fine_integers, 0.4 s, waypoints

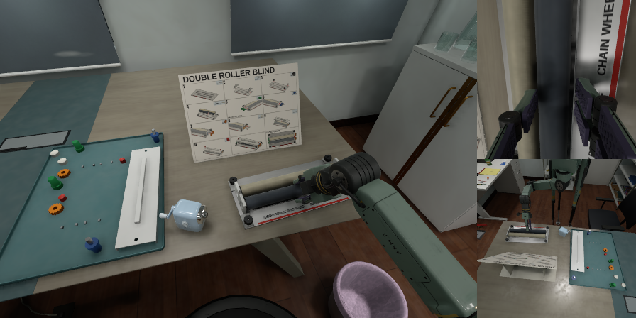R 661 -171 800, 49 17 -86, -81 -28 -52, 41. Base. Head 2 45. Camera 238 2 1344, 71 2 -70, 3 -100 0
66117,-17099,80035,-21738,15438,-4310,4052,0,0,0,313,7801

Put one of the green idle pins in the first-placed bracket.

65687,-13444,84903,-23646,12671,-5129,3848,9,0,1,335,7812
